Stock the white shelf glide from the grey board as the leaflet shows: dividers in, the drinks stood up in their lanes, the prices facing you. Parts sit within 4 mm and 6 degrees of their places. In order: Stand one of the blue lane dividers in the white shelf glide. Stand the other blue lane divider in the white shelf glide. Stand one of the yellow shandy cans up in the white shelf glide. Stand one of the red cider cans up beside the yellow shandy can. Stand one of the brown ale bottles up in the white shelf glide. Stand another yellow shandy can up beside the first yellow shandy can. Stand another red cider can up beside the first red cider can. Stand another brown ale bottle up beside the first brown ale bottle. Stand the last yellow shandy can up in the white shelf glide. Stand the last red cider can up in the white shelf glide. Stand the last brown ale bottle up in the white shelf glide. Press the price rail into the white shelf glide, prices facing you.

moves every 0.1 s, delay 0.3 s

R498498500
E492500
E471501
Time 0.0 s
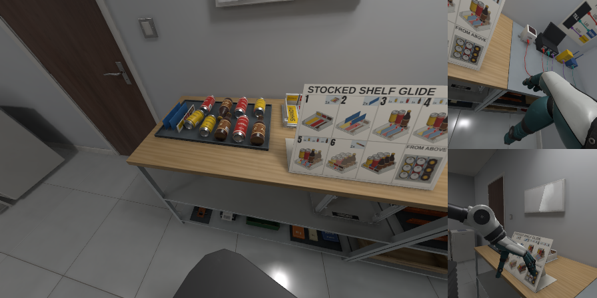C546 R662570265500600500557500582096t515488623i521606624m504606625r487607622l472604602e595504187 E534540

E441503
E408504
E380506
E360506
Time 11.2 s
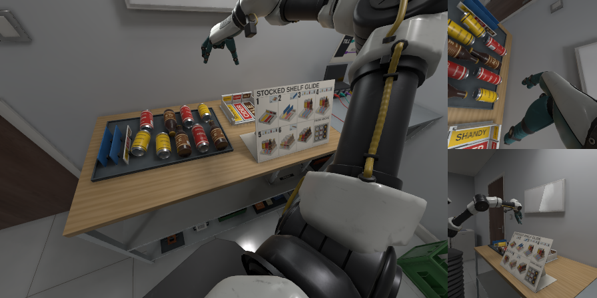C547 R500549410505591542401500511096t515488623i523606624m506606625r490540566l479539560e566507321 E460543

B508534566
B507530559
B507527553
B506524546
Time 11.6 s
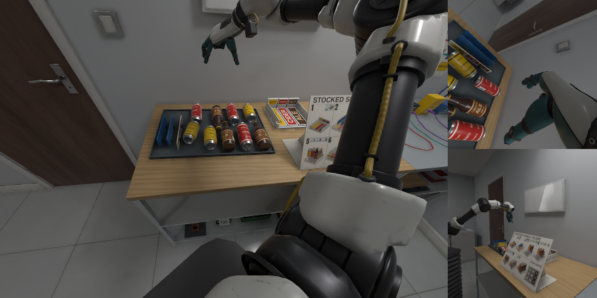C547 R500549411505591542401500511096t515488623i523606624m506606625r490540566l479539560e562507322 E460543

B505519539
B504515530
B504511522
B502506512
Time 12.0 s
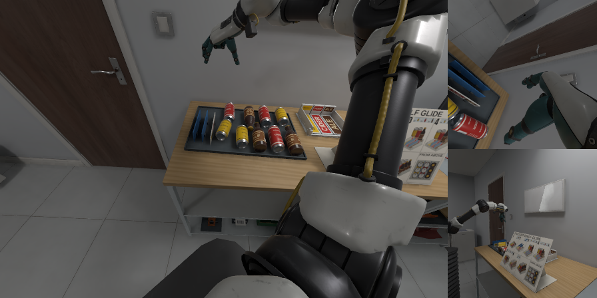C547 R500549411505591542401500511096t515488623i523606624m506606625r490540566l479539560e564507322 E460543

hold
hold
hold
hold
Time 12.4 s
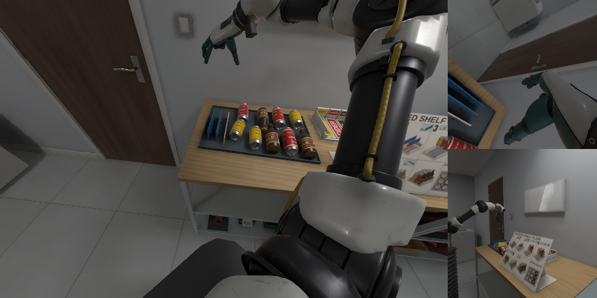C547 R500549411505591542401500511096t515488623i523606624m506606625r490540566l479539560e562507322 E460543

hold
R497509499t500508501i500489501m500492500
R496522501t500512501i500485501m500488500
R494538504t500513501i501487500m500488500
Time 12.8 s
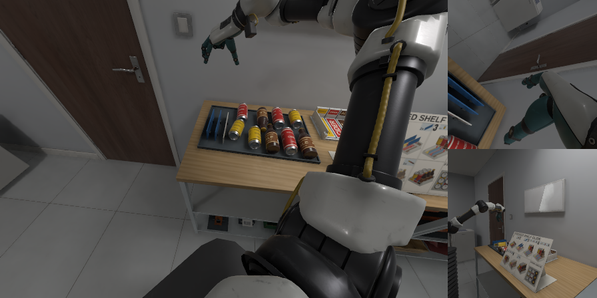C547 R500549411505591542401500511096t515488623i523606624m506606625r490540566l479539560e561507322 E460543

R491547505500501500500t500512500i501489500m500488500
R490552505t500513500i500488500m500488500
R489553505t500512500i500488500m500488500
R489554505t500512500i500488500m500488500
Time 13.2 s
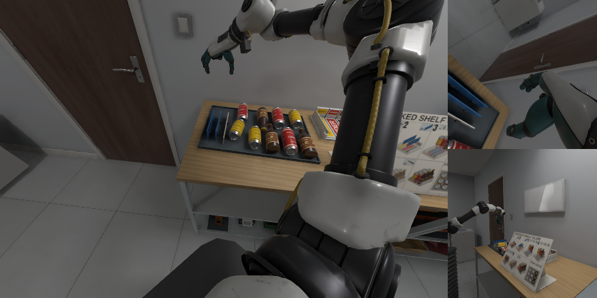C547 R498561412505591542401500511076t515501624i524590625m506594625r490540566l479539560e561509325 E460543

R490553505501501500500t500510500i500488500m500488500
R490552504t500509500i500488500m500488500
R490548504t500509500i500495500m500488500
R492539503t500510500i500494500m500495500
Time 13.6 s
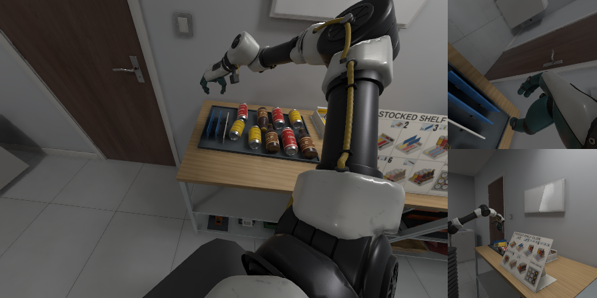C547 R493584415505591541401500512045t515516624i524574625m506578625r490540566l479539560e557516330 E460543

R495527502t500504500m500495500
R498512500t500504500i500497500
Rt500503499i500498499m500497499
Rt501511497i499495498m500495498r500501498l500500498
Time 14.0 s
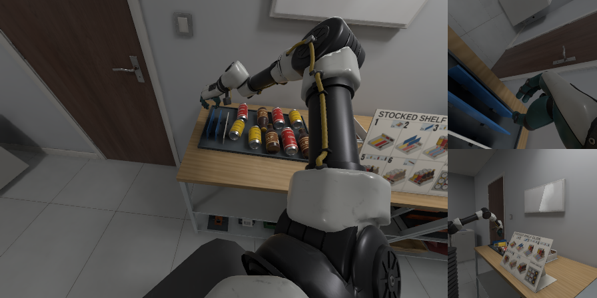C547 R490604417506591541401501512023t515527625i524565626m506566626r490540566l479539560e550523335 E460543

Rt500502500i500499500m500498500r500501500l500500499
Rt500506499i499498500m500497499r500500498l500500498
Rt501509497i499496499m500495498r500500497l501500497
R500499499t500497501i500502501m500502501r500500501l500500501
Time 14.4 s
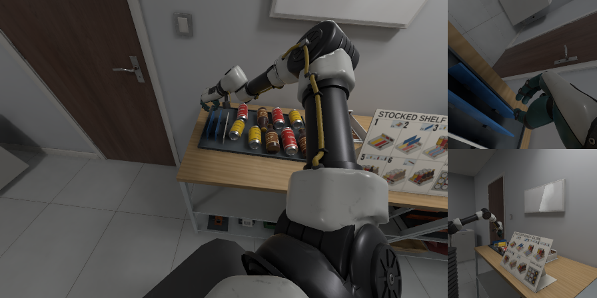C547 R489606418505591542401500512011t516534623i523560624m506561624r490540565l479539559e548524336 E460543

R500505499i501504501
R500511498r500500502l500500502
R500517498r500500501
R500518499
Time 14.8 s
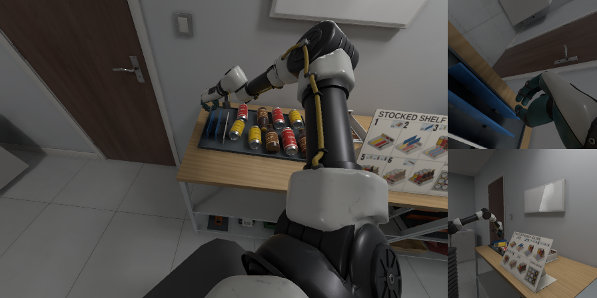C547 R489606418505591542401500512008t516536623i523560625m506560624r490540565l479539558e548524337 E460543

R500516499
R501512498t500506500i500495500m500495500
R501506498
R500502498i500495500m500494500
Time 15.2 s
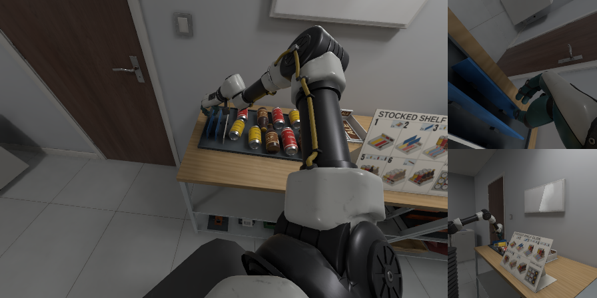C547 R489615418505591542401500512016t515531624i524563625m506562626r490540566l478539559e545527338 E460543

Rt500505500i500494500m500494500
Rt500505500i500495500m500494500
Rt500505500i500494500m500495500
Rt500505498i499498499m500497498r500500499
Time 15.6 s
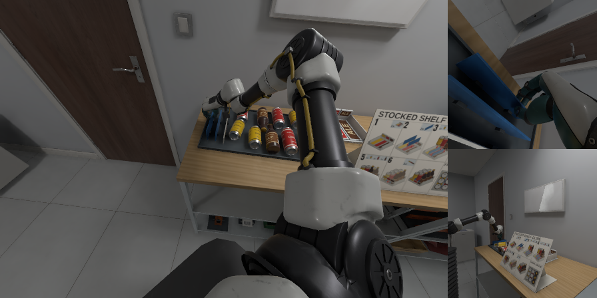C547 R490617418505591542401500512005t515537625i524557626m506557626r490540566l478539559e544527338 E460543

Rt501511495i498496497m500496496r500500497l501500498
Rt501516493i498495496m499494495
Rt501514494i499495497r500500497l501501497
Ri499494498m499493497r500500497
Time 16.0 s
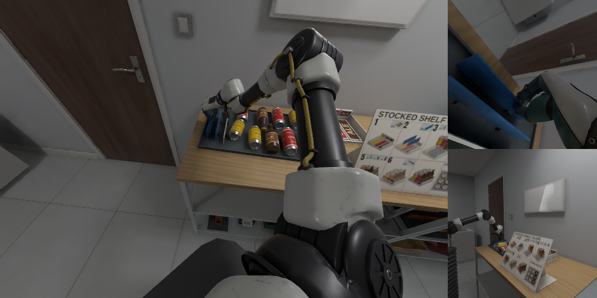C547 R490617418505591542401500512001t515538625i524553626m506554626r490540566l478539559e544527339 E460543

Rr500500497l501500498
Rt502513496r500500497l500500498
R500497499
R500491498m500493497r500501497l500500498
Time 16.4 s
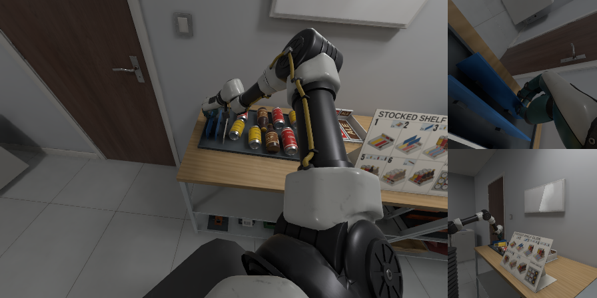C547 R490617418505591542401500512000t515540624i524554625m506554625r490540562l479540556e544527338 E460543

R500483498
R499476498r500501498l500501498
R500473499
R500467499
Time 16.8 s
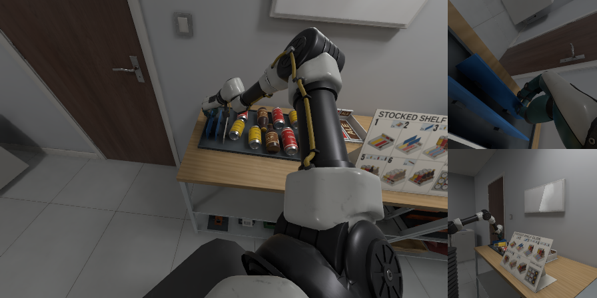C547 R490615418505591542401500512000t515540624i524554625m506554625r490541559l479540553e544527338 E460543

R500463498r500501499l500501499
R500468498
R501476498
R500486498t501513495r499501499
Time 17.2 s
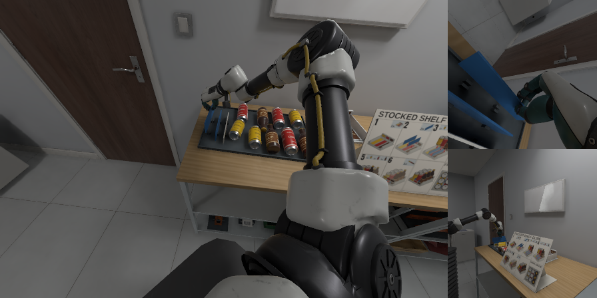C547 R489604418505591542401500512000t515540624i524554625m506554625r490541557l478541552e549524336 E460543

hold
hold
hold
hold
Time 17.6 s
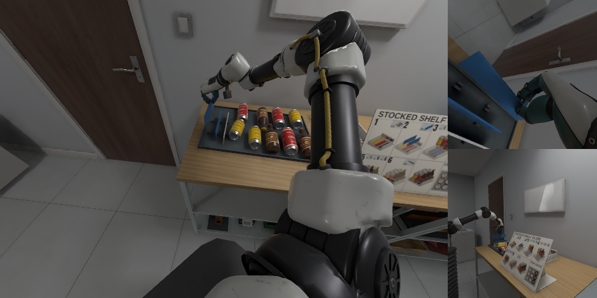C547 R490596418506591542401500512000t515540624i524554625m506554625r490542556l478542551e550521335 E460543

B498498500
B496495500
B495492499
B493489499
B491486499
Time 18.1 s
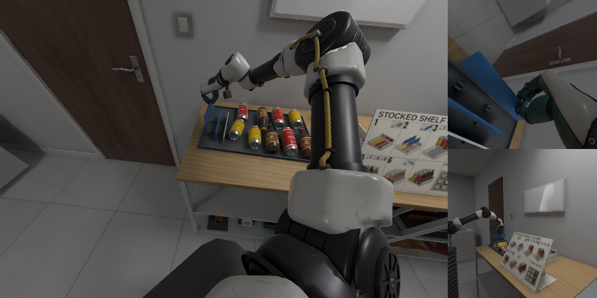C547 R490596418506591542401501512000t515540624i524554625m506554625r490543556l478542551e551521334 E460543

B490484499
B488482498
B486479498
B485477498
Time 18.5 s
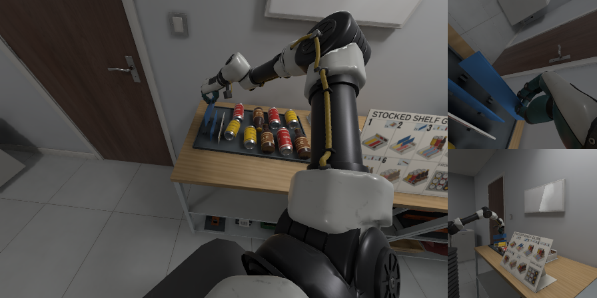C547 R490596418505591542401500512000t515540624i524554625m506554625r490543556l478542551e550521334 E460543

B484475498
B482472498
B480471498
B479469498
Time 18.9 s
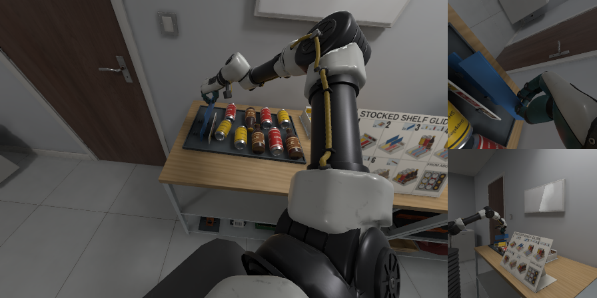C547 R490596418505591542401500512000t515540624i524554625m506554625r490543556l478542551e549521334 E460543

B478467497
B477465497
B476464497
B475462497
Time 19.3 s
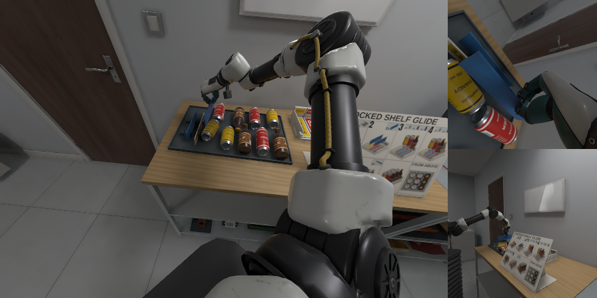C547 R490596418506591542401500512000t515540624i524554625m506554625r490543556l478542551e549521334 E460543

B475461497
B474461497
B474461496
B473459496
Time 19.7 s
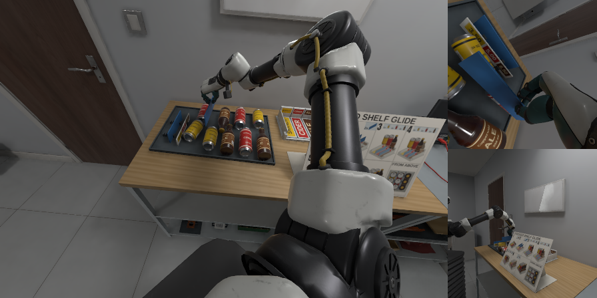C547 R490596418506591542401500512000t515540624i524554625m506554625r490543556l478542551e548521334 E460543

B473459497
B472459497
B472458497
B473458497
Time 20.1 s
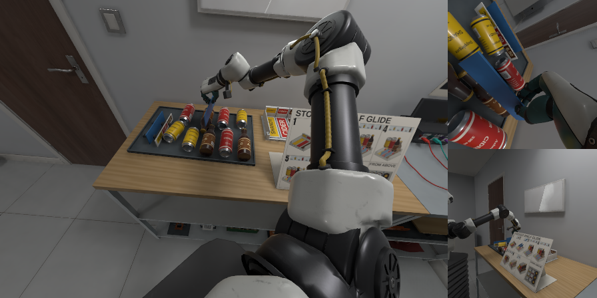C547 R490596418505591542401500512000t515540624i524554625m506554625r490543556l478542551e548521334 E460543

B473459496
B473460496
B473460497
B474461497
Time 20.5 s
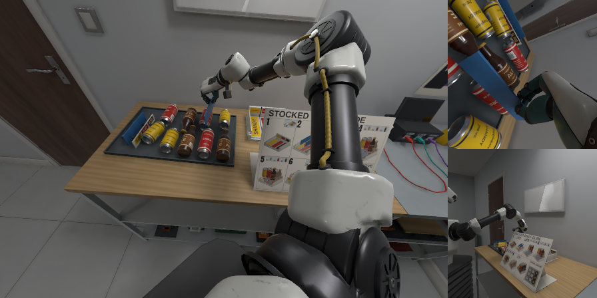C547 R489596418505591542401500512000t515540624i524554625m506554625r490543556l478542551e550521334 E460543

B475461497
B476463497
B476464497
B477466497
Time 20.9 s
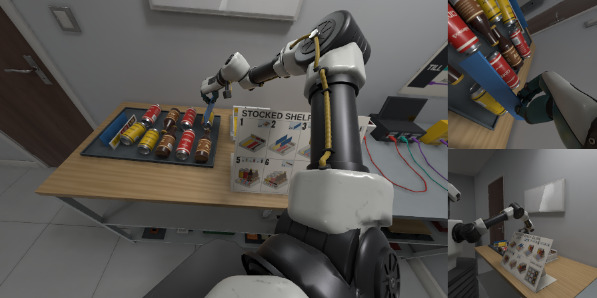C547 R489596418505591542401500512000t515540624i524554625m506554625r490543556l478542551e548521334 E460543

B478467497
B480469497
B481471498
B482473498
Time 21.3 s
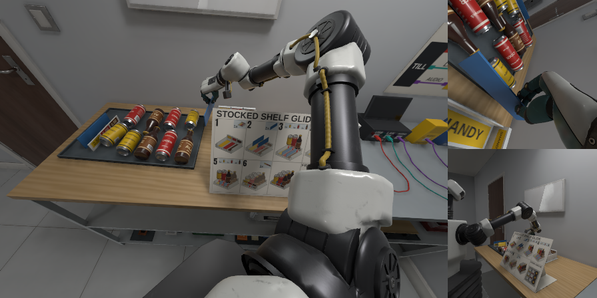C547 R489596418505591542401500512000t515540624i524554625m506554625r490543556l478542551e548521334 E460543

B484475498
B486478498
B487480499
B488483499
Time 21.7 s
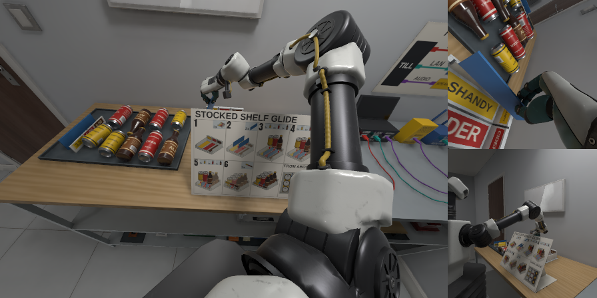C547 R489596418505591542401500512000t515540624i524554625m506554625r490543556l478542551e548521334 E460543

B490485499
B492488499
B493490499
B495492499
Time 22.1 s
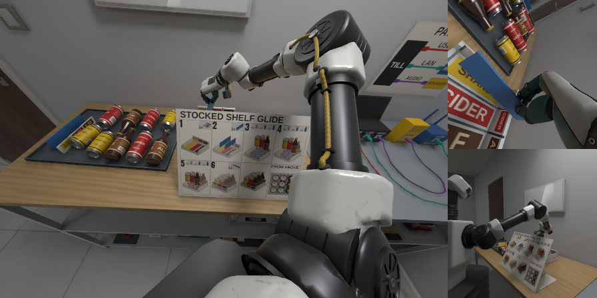C547 R489596418505591542401500512000t515540624i524554625m506554625r490543556l478542551e549521334 E460543

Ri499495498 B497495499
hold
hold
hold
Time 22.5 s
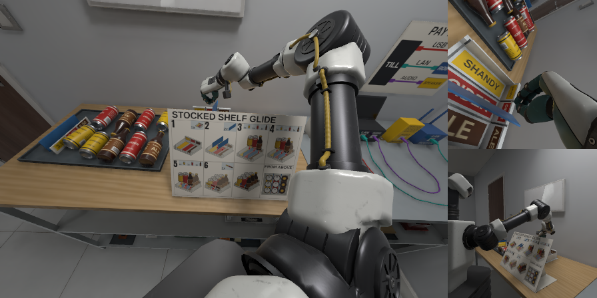C547 R489596418505591542401500512000t516544623i523552625m506551624r490543556l478542551e549521335 E460543

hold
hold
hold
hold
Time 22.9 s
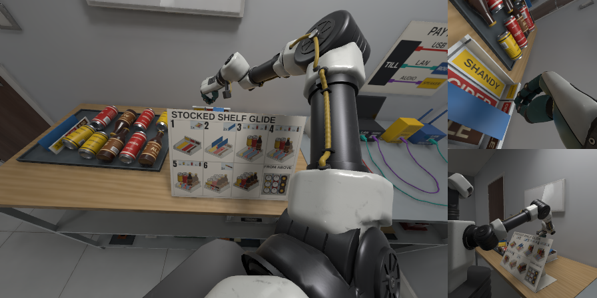C547 R489596418506591542401500512000t516544622i523552624m506551624r490543556l478542551e550521335 E460543

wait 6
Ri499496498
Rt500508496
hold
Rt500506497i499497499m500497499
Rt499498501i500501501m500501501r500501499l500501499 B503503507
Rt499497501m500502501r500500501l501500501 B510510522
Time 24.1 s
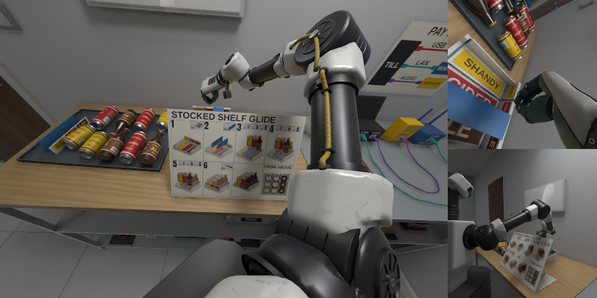C547 R489596418505591542401500512000t515544622i524552624m506551624r490543556l478542551e550521335 E460543

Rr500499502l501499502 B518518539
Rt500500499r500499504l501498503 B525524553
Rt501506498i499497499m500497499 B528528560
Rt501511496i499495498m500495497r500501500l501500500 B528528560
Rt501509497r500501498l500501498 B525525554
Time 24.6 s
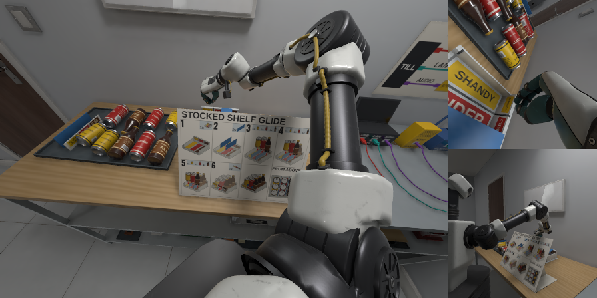C547 R488595418505591542401499512000t515541623i524553625m506552625r490542557l478542552e547521335 E460543

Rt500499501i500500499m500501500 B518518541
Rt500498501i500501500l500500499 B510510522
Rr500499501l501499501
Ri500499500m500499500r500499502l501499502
